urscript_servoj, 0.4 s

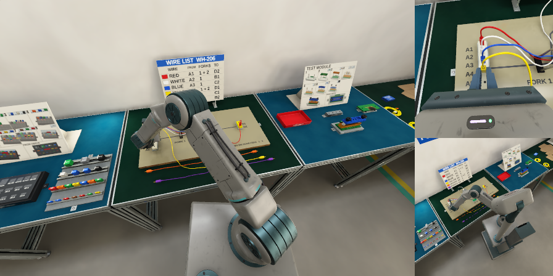R joints -38 56 22 91 82 -39 -63, 541 487 920, 65 15 -74, 23 -97 0, 11. Torso joints 600. Base. Camera -1 152 1605, 62 2 -78, 3 -100 0
servoj([-0.6662, 0.9731, 0.3909, 1.5818, 1.4272, -0.6810, -1.0987])
rq_move(230)
set_torso([0.600])
set_base([0.000, 0.000, 0.0000])

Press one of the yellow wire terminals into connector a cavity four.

servoj([-0.6698, 0.9880, 0.3861, 1.5754, 1.4156, -0.6790, -1.0874])
rq_move(243)
set_base([0.000, 0.000, 0.0002])
